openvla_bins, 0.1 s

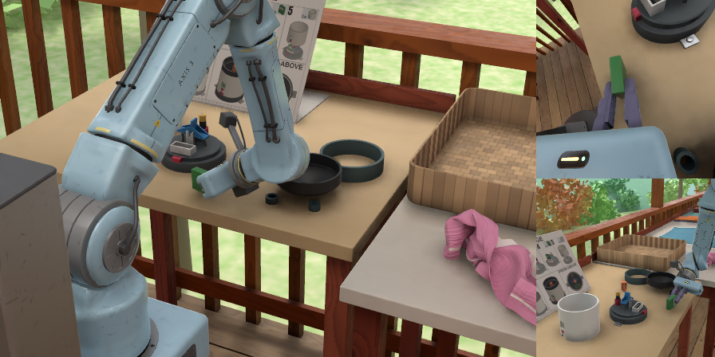R -101 1 1550, -64 19 75, 66 -36 66, 13. Camera 1572, 0 -88 -47

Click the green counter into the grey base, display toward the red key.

127 124 128 123 131 120 25
